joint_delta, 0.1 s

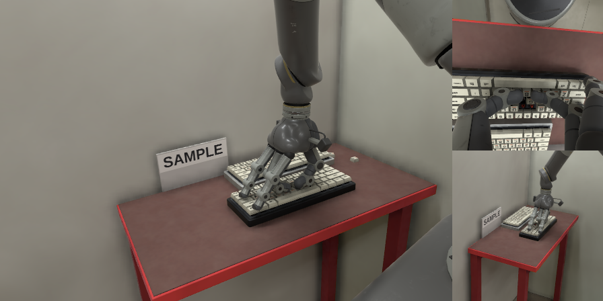R joints 3 41 -30 107 22 50 -146, 535 -221 39, 1 7 -100, 20 98 7, 12, tips 0 -20 157, 30 111 167, 0 16 160, -30 111 168. Torso joints 740. Camera 44 319 443, 75 -55 -38, -61 -79 -8

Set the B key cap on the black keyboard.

R508498504498499508493517t500490500i500506496m500509500r500506496
